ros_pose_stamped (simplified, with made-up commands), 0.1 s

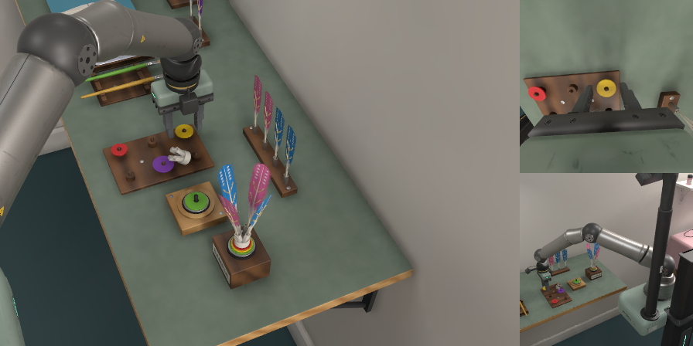R 524 455 854, 0 0 -100, 100 2 0, 50. Camera 222 -488 1873, 30 58 -76, 92 -40 5
pose: {position: {x: 0.5238, y: 0.4552, z: 0.8538}, orientation: {x: 0.699, y: 0.715, z: -0.001, w: 0.000}}
gripper: {position: 0.0501}

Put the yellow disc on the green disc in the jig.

pose: {position: {x: 0.5238, y: 0.4549, z: 0.8515}, orientation: {x: 0.699, y: 0.715, z: 0.000, w: 0.000}}
